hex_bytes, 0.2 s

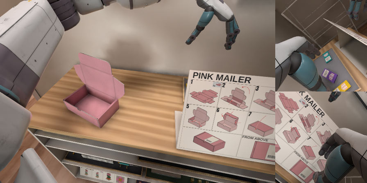R 427 305 171, 21 97 12, 5 -13 99, 51, tips 21 22 153, 30 94 154, 6 94 155. L 280 211 523, 2 100 3, -96 1 29, 119, tips 21 15 151, 30 -131 153, 5 -132 154. Base. Head 38 42. Camera 511, 0 67 74, 100 0 0

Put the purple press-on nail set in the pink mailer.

80080080080080080090A80080080080080080080080080072A69994A7E480E63B000800800800800800800800800800800800800800800
